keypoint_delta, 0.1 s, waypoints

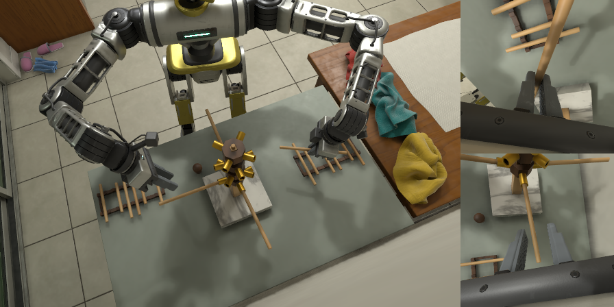R -180 714 254, 56 83 -8, 42 -37 -83, 30. L 219 856 400, -23 97 9, -18 5 -98, 9. Base. Camera 1005, -4 91 42, 100 4 0

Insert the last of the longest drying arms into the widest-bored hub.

R500500500 L450447498514502483495503465 B501500500
